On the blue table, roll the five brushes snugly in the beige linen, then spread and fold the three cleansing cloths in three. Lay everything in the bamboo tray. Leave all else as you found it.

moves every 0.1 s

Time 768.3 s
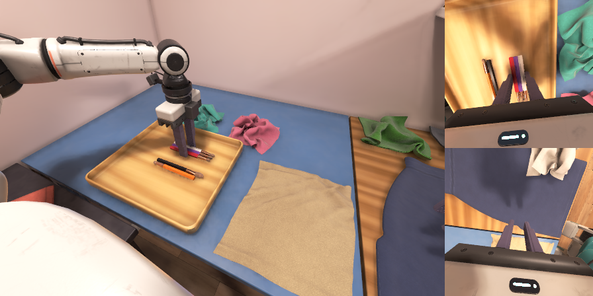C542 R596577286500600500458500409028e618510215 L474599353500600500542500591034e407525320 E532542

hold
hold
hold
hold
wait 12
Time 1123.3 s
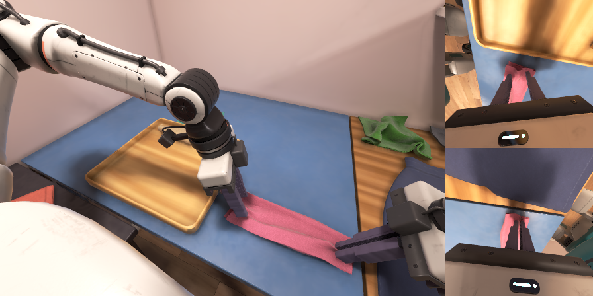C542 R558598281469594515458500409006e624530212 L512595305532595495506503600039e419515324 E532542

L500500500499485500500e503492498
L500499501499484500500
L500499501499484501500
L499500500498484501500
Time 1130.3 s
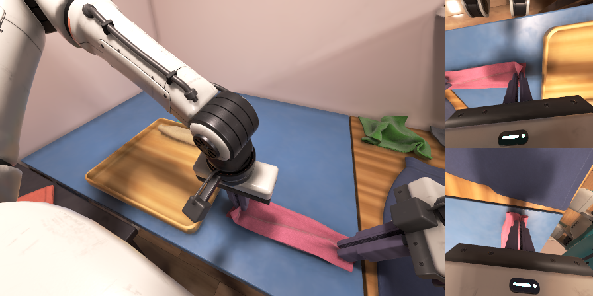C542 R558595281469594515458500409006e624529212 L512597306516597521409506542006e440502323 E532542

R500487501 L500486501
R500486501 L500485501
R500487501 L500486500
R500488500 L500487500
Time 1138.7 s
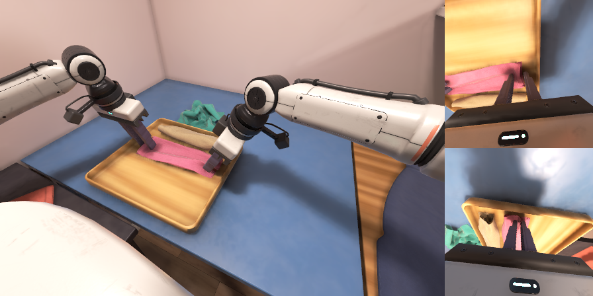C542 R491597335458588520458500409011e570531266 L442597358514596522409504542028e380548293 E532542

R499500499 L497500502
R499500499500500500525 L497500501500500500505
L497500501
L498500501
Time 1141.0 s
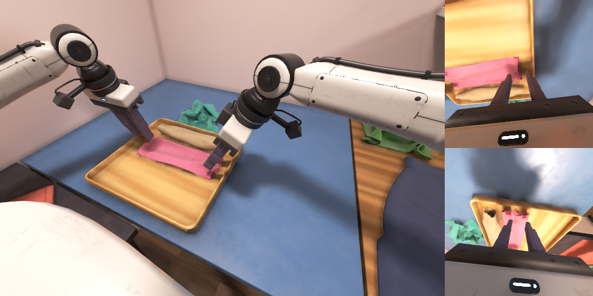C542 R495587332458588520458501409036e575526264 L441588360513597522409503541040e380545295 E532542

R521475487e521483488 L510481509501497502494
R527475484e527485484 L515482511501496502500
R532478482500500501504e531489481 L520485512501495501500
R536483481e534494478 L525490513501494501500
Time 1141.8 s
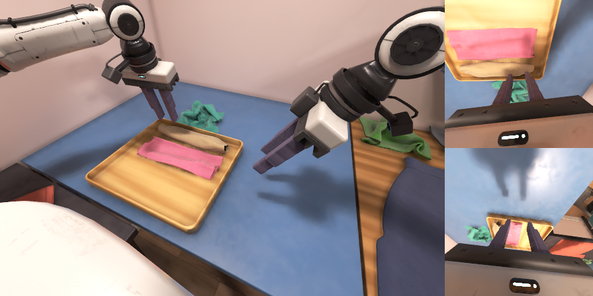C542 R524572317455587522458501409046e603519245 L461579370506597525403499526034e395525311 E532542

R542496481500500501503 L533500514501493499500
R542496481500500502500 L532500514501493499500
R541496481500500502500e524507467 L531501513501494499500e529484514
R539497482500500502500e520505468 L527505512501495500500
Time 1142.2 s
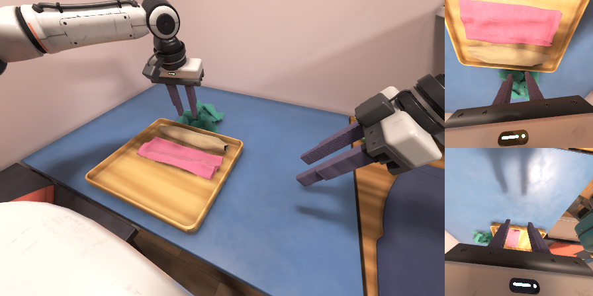C542 R543570308452585523458500409049e615523230 L475580376504596526401500516034e409517319 E532542

R537497484501499502505e517507470 L523509511501495500500
R535499486501499502500e514509473 L518514509501496499500
R532500488501500503503e512510474 L515517508502497499500
R531499488501500503500e510509476 L513519508501498500500
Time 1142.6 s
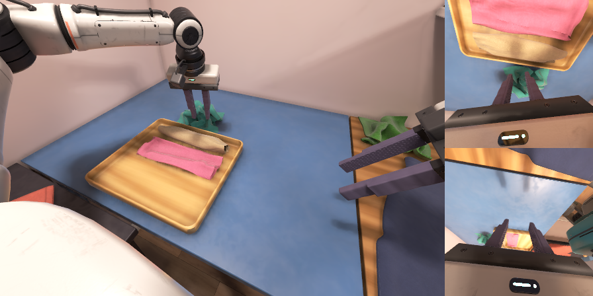C542 R558570302449582524458501409057e622527217 L484585381503596528400500509034e418516323 E532542

R531499489501500503503e508508478 L512519508501498500500
R529500490501500503500 L511518507501498499500
R526500491501500502500 L510517506501498499500
R520500493500500502500 L508513504
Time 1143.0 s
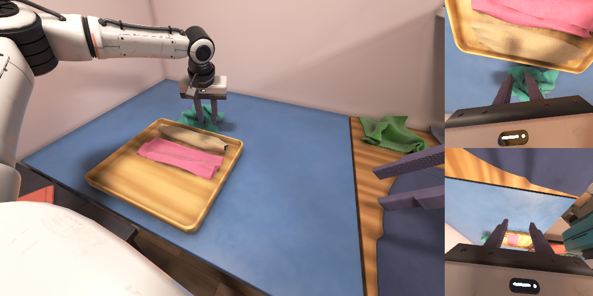C542 R571569297445580526458501409060e625530208 L489594384502596529400500506034e424518326 E532542

R514501495500500502500 L505508503501499500500
R507500497 L502504502
L501501500500500500500
L500500500
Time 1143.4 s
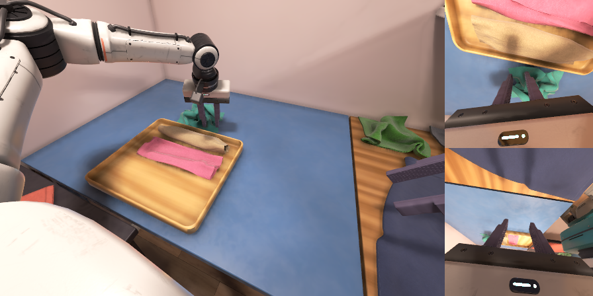C542 R575569296444579526458500409060e626532206 L491596385502596529400500505034e426519327 E532542

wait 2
L500501500
L500503500
L500505500
L500506499
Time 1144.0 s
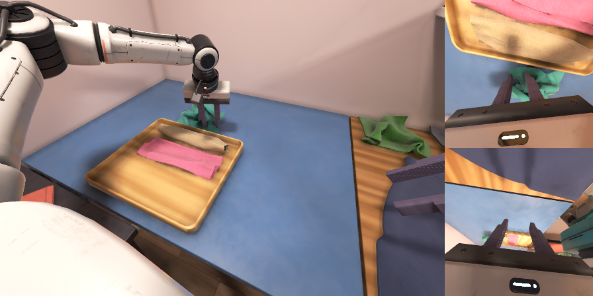C542 R575569296444579526458500409060e626532206 L491597385502596529400500505034e426519327 E532542

L501506499
L501506500
L501505501
L500503501
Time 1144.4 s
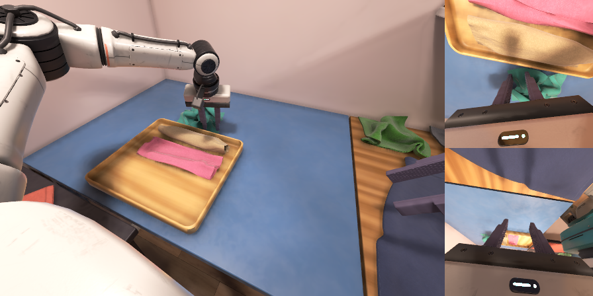C542 R575569296444579526458500409060e626532206 L491600385502596529400500505034e426520328 E532542

L500502500
hold
hold
L500502500500500500494
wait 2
L500502500499500500494
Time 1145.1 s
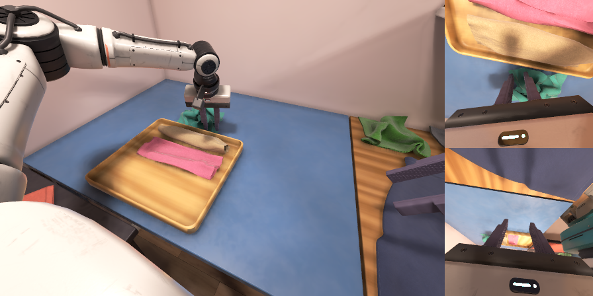C542 R575569296444579526458500409060e626532206 L491600385502595530400500505028e426520328 E532542

hold
L499502500500500500494
hold
L500502499500500500494
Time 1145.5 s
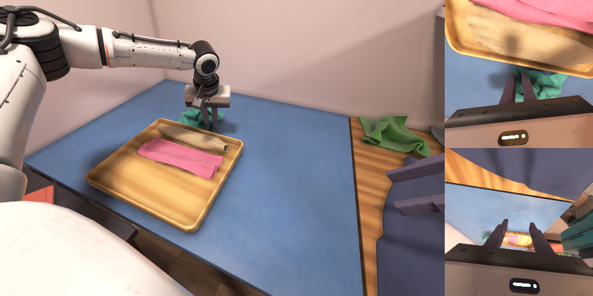C542 R575569296444579526458500409060e626532206 L491600385502596529400500505016e426520328 E532542

hold
L500502500500500500497
hold
L499502500499500500497
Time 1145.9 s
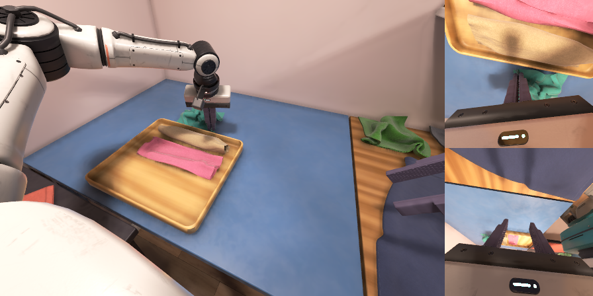C542 R575569296444579526458500409060e626532206 L491600385502595530400500505003e426520328 E532542

hold
hold
L499502500500500501504
hold
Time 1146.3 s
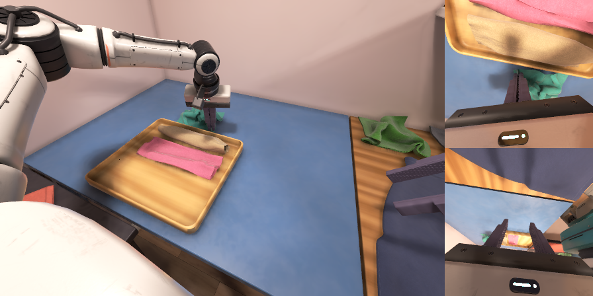C542 R575569296444579526458500409060e626532206 L491600385502596529400500505002e426520328 E532542

hold
L499502500500500500500
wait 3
L499497501
L500491502500501500500
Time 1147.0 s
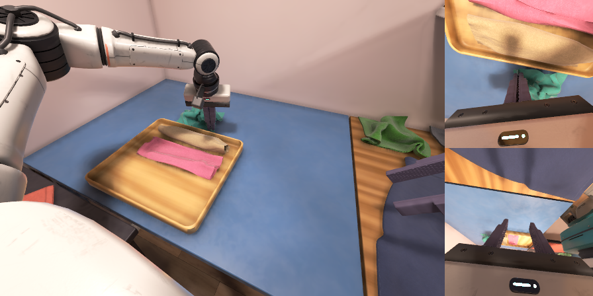C542 R575569296444579526458500409060e626532206 L491599385502596529400500506003e426520328 E532542

L502482505500503500500
L502476506500504500500
L503471507501505500500e502488497
L504468507502506500500
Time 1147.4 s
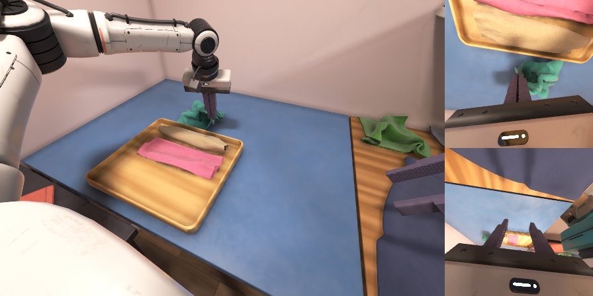C542 R575569296444579526458500409060e626532206 L492587388504595530401500512003e427517327 E532542

L505463506503509499500
L506460506505511499500
R500500500 L507458505506512499500
L509457505506514498500e496488494
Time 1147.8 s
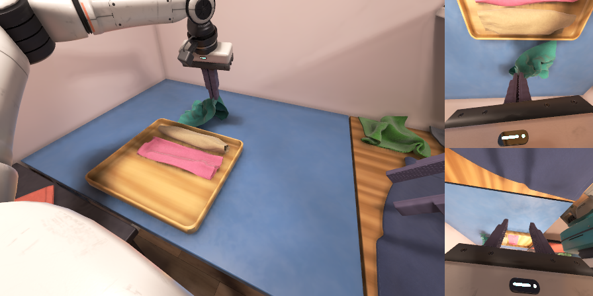C542 R575569296444579526458500409060e626532206 L495570390511593536404500529003e425513325 E532542

L510457504506514498500e498487494
L510457503507514499500e499489495
L512460500507515500500e500491496
L515463496506515500500e502491496
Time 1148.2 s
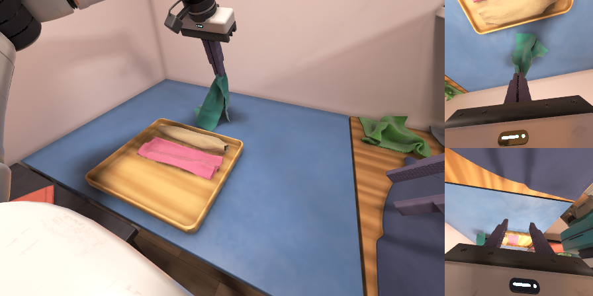C542 R575569296444579526458500409060e626532206 L500551391521589541414498550003e424508323 E532542

L519466493506515501500e506490497
L521469490505515502500e508490497
L522471487505516502500e509489497
L523472486506516502500
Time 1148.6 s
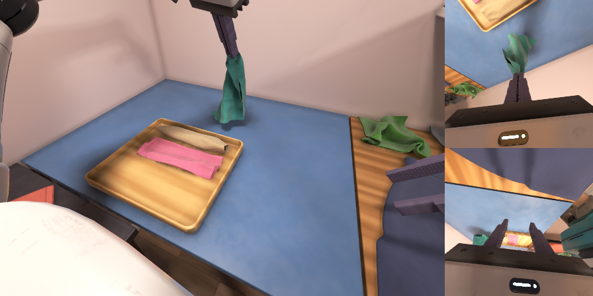C542 R575569296444579526458500409060e626532206 L509537386529586542428490569003e428503321 E532542

L524472486506516502500
L524472486505516502500
L523473485505515503500
L522475483505515503500
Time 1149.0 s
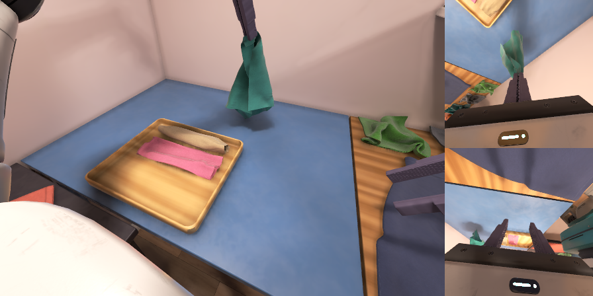C542 R575569296444579526458500409060e626532206 L520525379535584541447481583003e434499320 E532542

L522478480504515504500
L522483477504515505500e516488494
L521487473504515506500e516487493
L520490471503515507500e516489494
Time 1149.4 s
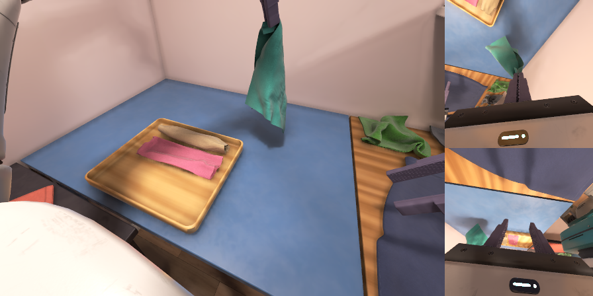C542 R575569296444579526458500409060e626532206 L529517368537585538470473591003e440494318 E532542

L520492469502515508500
L520493468503515508500
L519493468503514508500
L516493467502514508500
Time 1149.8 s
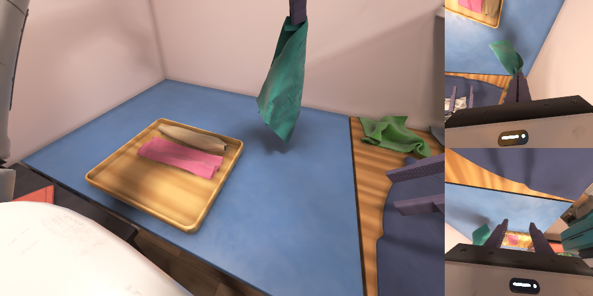C542 R575569296444579526458500409060e626532206 L538514354534588533495467594003e449490315 E532542

L511496466502515508500
L506499464501515508500e507492492
L499501462500515508500e501492493
L494503460500515508500e497495495
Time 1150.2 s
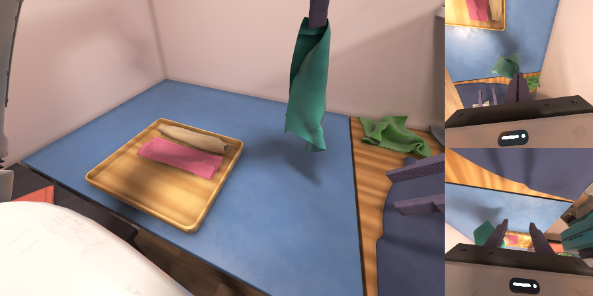C542 R575570296444579526458500409060e626532206 L539514338530591527520466592003e452486312 E532542

L491504462500513507500e496496496
L491504465499512507500e498497497
L493503473499510506500e500497498
L496502481499507504500
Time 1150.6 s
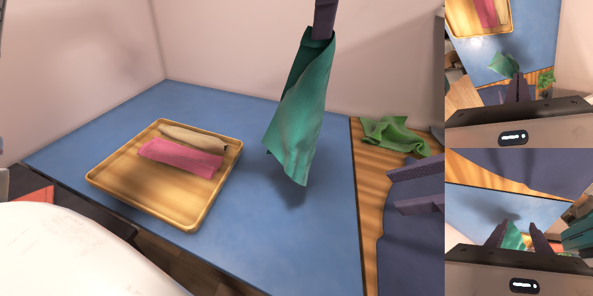C542 R575569296444579526458500409060e626532206 L536516324526594523538468587003e451485311 E532542

L498502491
hold
L500500500
hold
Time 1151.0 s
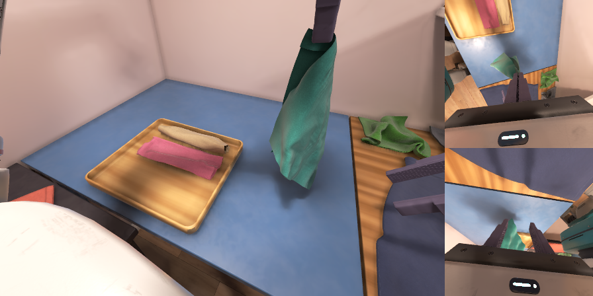C542 R575570296444579526458500409060e626532206 L536516322525594522540469586003e451485310 E532542

hold
hold
hold
hold
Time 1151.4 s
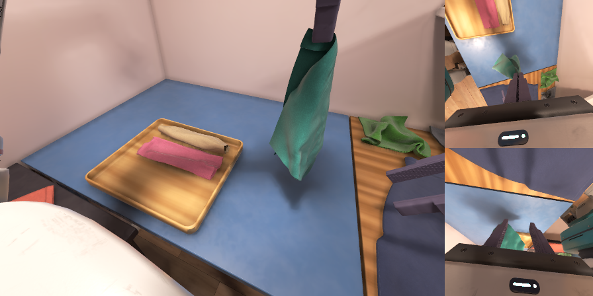C542 R575570296444579526458500409060e626532206 L536516322525594522540469586003e451485310 E532542

hold
hold
hold
hold
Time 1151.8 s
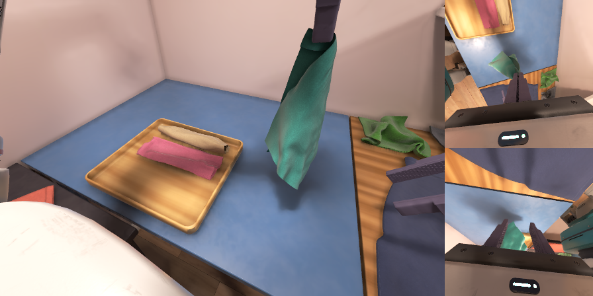C542 R575569296444579526458500409060e626532206 L536516322525594522540469586003e451485310 E532542

hold
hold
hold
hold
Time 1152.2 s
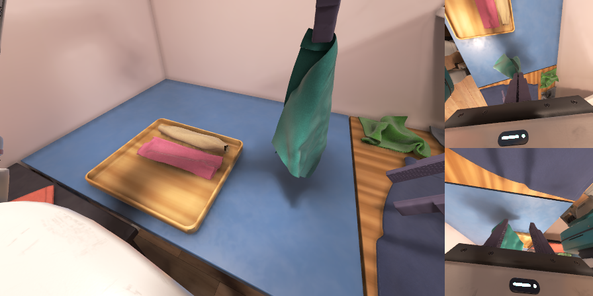C542 R575569296444579526458500409060e626532206 L536516322525594522540469586003e451485310 E532542

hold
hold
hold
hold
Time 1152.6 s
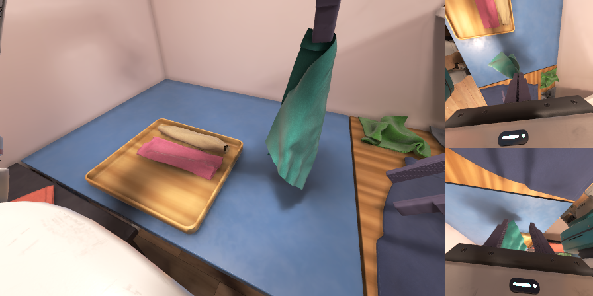C542 R575569296444579526458500409060e626532206 L536516322525594522540469586003e451485310 E532542

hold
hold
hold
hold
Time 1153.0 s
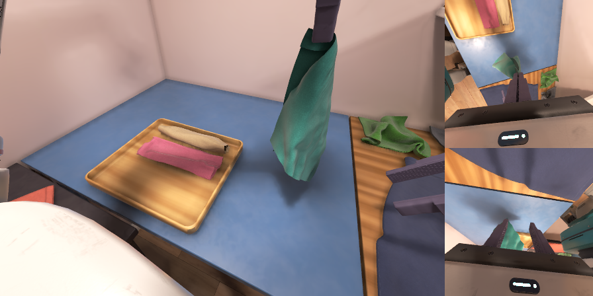C542 R575569296444579526458500409060e626532206 L536516322525594522540469586003e451485310 E532542

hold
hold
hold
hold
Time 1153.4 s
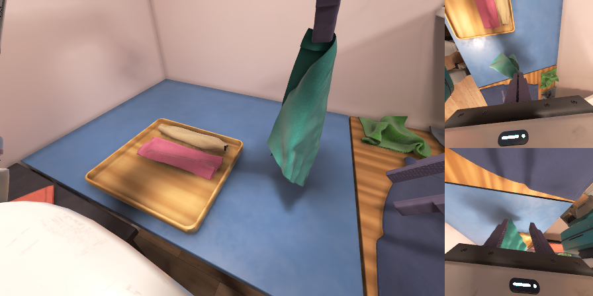C542 R575569296444579526458500409060e626532206 L536516322525594522540469586003e451485310 E532542

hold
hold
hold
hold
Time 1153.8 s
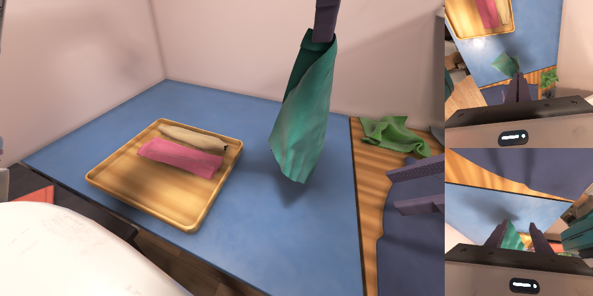C542 R575569296444579526458500409060e626532206 L536516322525594522540469586003e451485310 E532542

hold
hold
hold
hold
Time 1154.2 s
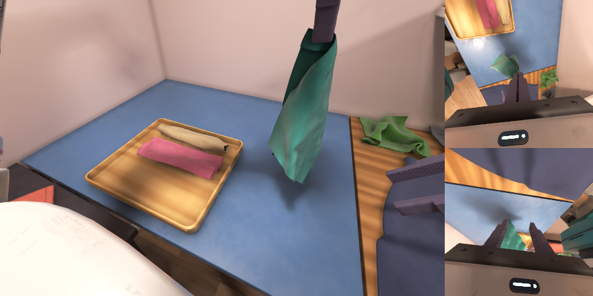C542 R575569296444579526458500409060e626532206 L536516322525594522540469586003e451485310 E532542

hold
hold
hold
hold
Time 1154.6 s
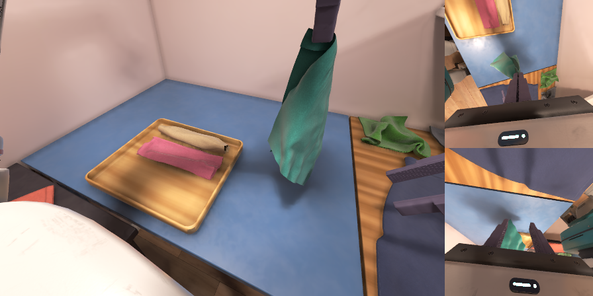C542 R575569296444579526458500409060e626532206 L536516322525594522540469586003e451485310 E532542

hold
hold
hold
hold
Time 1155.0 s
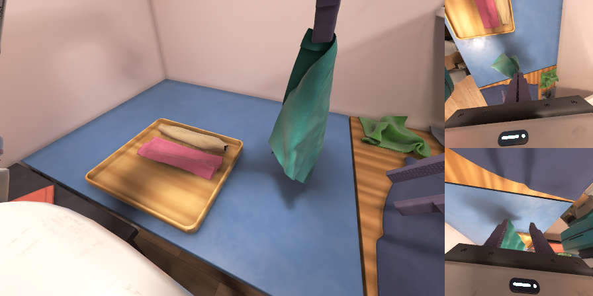C542 R575569296444579526458500409060e626532206 L536516322525594522540469586003e451485310 E532542

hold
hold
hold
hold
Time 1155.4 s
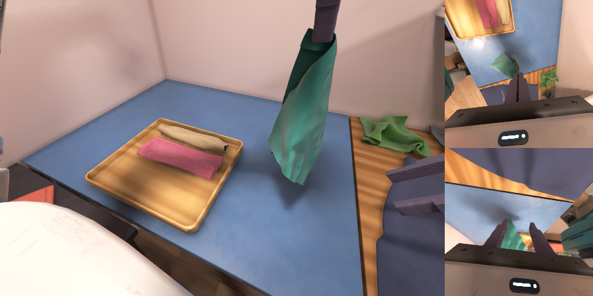C542 R575569296444579526458500409060e626532206 L536516322525594522540469586003e451485310 E532542

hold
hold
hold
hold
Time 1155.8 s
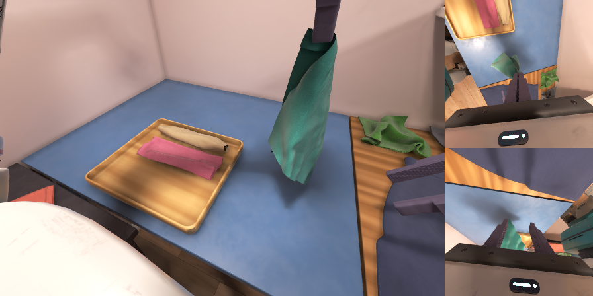C542 R575569296444579526458500409060e626532206 L536516322525594522540469586003e451485310 E532542

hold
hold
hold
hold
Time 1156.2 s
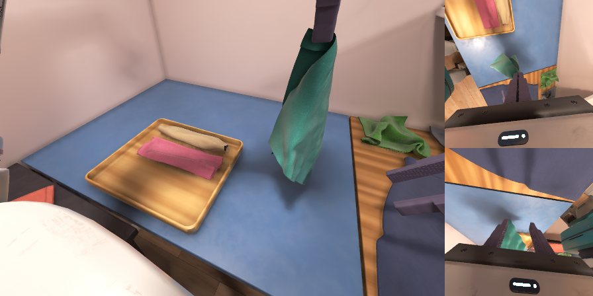C542 R575569296444579526458500409060e626532206 L536516322525594522540469586003e451485310 E532542

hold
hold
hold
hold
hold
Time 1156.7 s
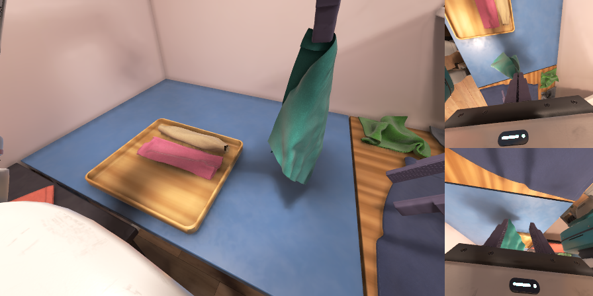C542 R575569296444579526458500409060e626532206 L536516322525594522540469586003e451485310 E532542

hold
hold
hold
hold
L500500500499496499500
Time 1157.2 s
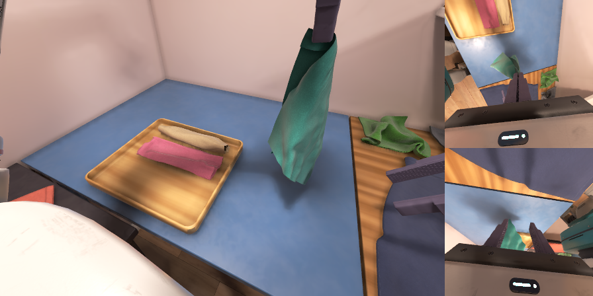C542 R575569296444579526458500409060e626532206 L536516322525594522539469587003e451485310 E532542

L500500500497490498500
L500500500495483496500
L500500500494477495500
L500500500493474494500e497495494
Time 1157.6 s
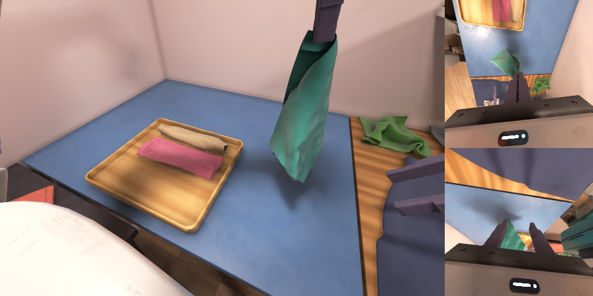C542 R575569296444579526458500409060e626532206 L536516322525594522510475596003e451484310 E532542

L500500500493472493500
L500499500492471493500
L500500500492471493500
L500500500492471493500e498494494
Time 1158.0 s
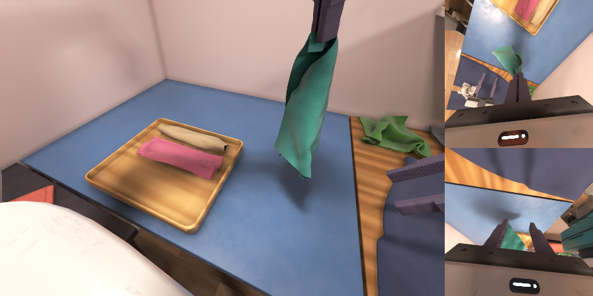C542 R575569296444579526458500409060e626532206 L536516322526594522465488593003e449482308 E532542

L500500500492471493500
L500500500492470493500
L500500500491470494500
L500500500492471493500e499494493
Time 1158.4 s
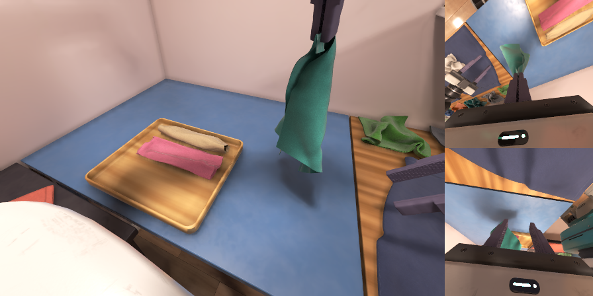C542 R575569296444579526458500409060e626532206 L536516322525594522427504568003e449480305 E532542

L500500500492471493500
L499499499492471493500
L500500500492471493500
L500500500492471493500e499494493
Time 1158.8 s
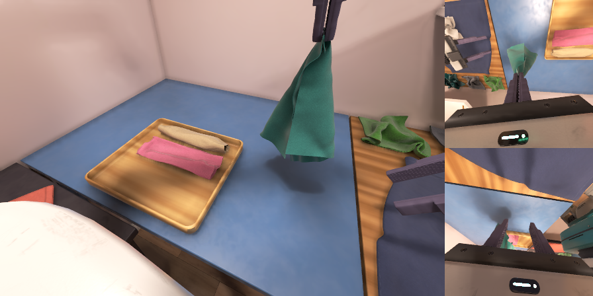C542 R575569296444579526458500409060e626532206 L536516322526594522406519529002e448478303 E532542

L500500500492471493500
L500500500492470493500
L500500500492470493500
L500500500492471493500e501499499
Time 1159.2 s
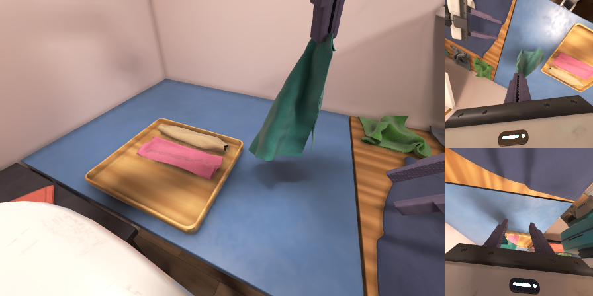C542 R575569296444579526458500409060e626532206 L536516322526594522406530482003e447476300 E532542

L500500500492471494500
L500500501492471493500
L500499500492471493500e500500502
L500499500493473494500
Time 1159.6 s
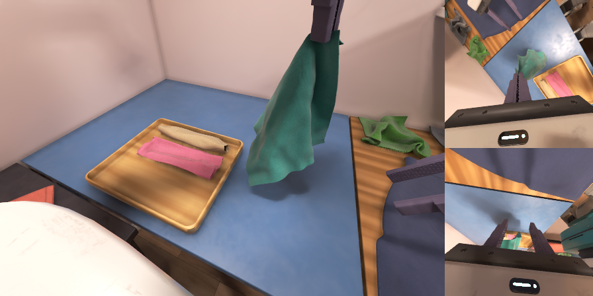C542 R575569296444579526458500409060e626532206 L536516322526594522427534440003e448476300 E532542

L500500501493475494500
L500500500495481495500
R500500500 L499500500497487497500
L500500499498493499500
